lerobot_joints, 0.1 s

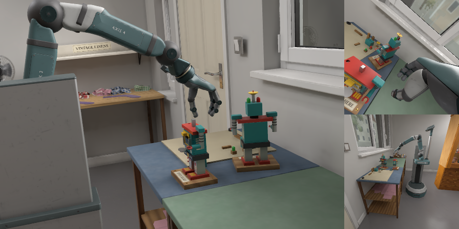R joints 85 6 112 25 9, 126 -518 271, 9 0 -100, -4 -100 0, 37, tips 15 21 124, 24 73 126, 7 73 126. Torso joints 555. Base. Camera -1060 -76 557, 94 -27 -22, -29 -95 -8
{"j1.pos": 85.0, "j2.pos": 6.4, "j3.pos": 111.8, "j4.pos": 24.7, "j5.pos": 9.0, "grip.pos": 39, "thumb_x.pos": 14.8, "thumb_y.pos": 20.6, "thumb_z.pos": 124.4, "index_x.pos": 24.2, "index_y.pos": 72.7, "index_z.pos": 125.6, "middle_x.pos": 6.5, "middle_y.pos": 72.7, "middle_z.pos": 125.6, "t1.pos": 555.3, "forward.pos": 0.0, "left.pos": 0.0, "turn_left.pos": 0.0}

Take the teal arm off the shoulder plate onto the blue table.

{"j1.pos": 85.2, "j2.pos": 6.3, "j3.pos": 111.8, "j4.pos": 24.8, "j5.pos": 9.0, "grip.pos": 39, "thumb_x.pos": 14.9, "thumb_y.pos": 20.3, "thumb_z.pos": 124.4, "index_x.pos": 24.1, "index_y.pos": 72.7, "index_z.pos": 125.5, "middle_x.pos": 6.5, "middle_y.pos": 72.7, "middle_z.pos": 125.6, "t1.pos": 555.3, "forward.pos": 27.9, "left.pos": 0.0, "turn_left.pos": 0.0}
